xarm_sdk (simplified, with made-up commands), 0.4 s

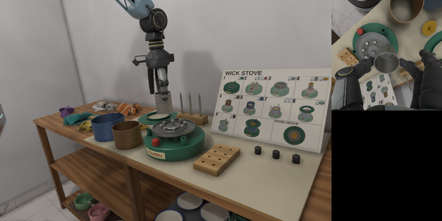R 724 93 236, 0 0 -100, 34 94 0, 62, tips 0 -44 176, 30 95 176, 0 41 178, -30 96 176. Camera 294 -674 419, 47 83 -28, 85 -52 -12
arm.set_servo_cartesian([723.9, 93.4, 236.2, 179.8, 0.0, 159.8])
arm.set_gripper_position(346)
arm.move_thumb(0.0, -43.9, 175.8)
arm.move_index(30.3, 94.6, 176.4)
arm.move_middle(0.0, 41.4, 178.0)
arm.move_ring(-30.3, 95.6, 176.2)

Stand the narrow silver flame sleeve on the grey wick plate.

arm.set_servo_cartesian([719.8, 33.7, 216.5, 180.1, -0.2, 159.7])
arm.set_gripper_position(262)
arm.move_thumb(0.0, -34.3, 174.2)
arm.move_index(30.3, 94.5, 176.3)
arm.move_middle(0.0, 27.2, 175.8)
arm.move_ring(-30.3, 94.6, 176.4)
